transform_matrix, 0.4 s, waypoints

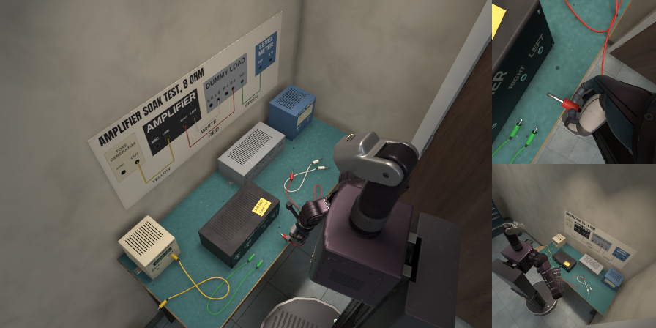R 231 -187 59, 40 61 -68, -20 -67 -72, 3, tips 14 28 90, 17 49 92, 5 38 53, -9 36 47, -18 36 43. Base. Camera 117 391 1234, 27 -56 -78, -91 -41 -2
matrix: 0.894 -0.199 0.401 0.231 -0.423 -0.667 0.613 -0.187 0.145 -0.718 -0.681 0.059; gripper: 0.003; thumb: 0.014 0.028 0.090; index: 0.017 0.049 0.092; middle: 0.005 0.038 0.053; ring: -0.009 0.036 0.047; little: -0.018 0.036 0.043
base: 0.000 0.000 0.000

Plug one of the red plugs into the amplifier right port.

matrix: 0.893 -0.197 0.405 0.235 -0.426 -0.665 0.614 -0.186 0.148 -0.720 -0.678 0.037; gripper: 0.000; thumb: 0.017 0.042 0.083; index: 0.018 0.035 0.084
